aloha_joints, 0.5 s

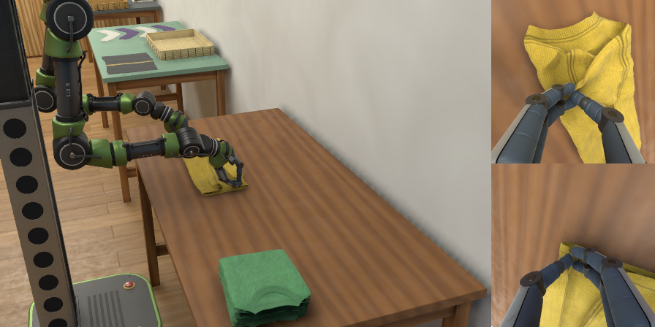R joints -1 -14 103 26 -28 142, 528 -192 28, 43 0 -90, -85 -34 -41, 0, tips 0 -7 146, 12 6 147, -12 5 147. L joints -20 -24 114 0 -30 169, 436 111 37, 37 0 -93, 83 -46 33, 0, tips 0 5 146, 12 -5 148, -12 -1 146. Torso joints 671. Base. Camera 62 -1770 876, 27 86 -43, 95 -31 -3
[-0.346, -0.413, 1.995, 0.002, -0.529, 2.946, 0.00, 0.000, 0.005, 0.146, 0.012, -0.005, 0.148, -0.012, -0.001, 0.146, -0.018, -0.238, 1.804, 0.446, -0.488, 2.481, 0.00, 0.000, -0.007, 0.146, 0.012, 0.006, 0.147, -0.012, 0.005, 0.147, 0.671, 0.000, 0.000, 0.000]

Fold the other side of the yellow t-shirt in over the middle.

[-0.352, -0.432, 2.014, -0.015, -0.523, 2.958, 0.26, 0.000, 0.026, 0.145, 0.012, -0.025, 0.146, -0.012, -0.023, 0.146, -0.023, -0.267, 1.838, 0.427, -0.485, 2.500, 0.26, 0.000, -0.026, 0.145, 0.012, 0.025, 0.146, -0.012, 0.024, 0.147, 0.671, 0.000, 0.000, 0.000]
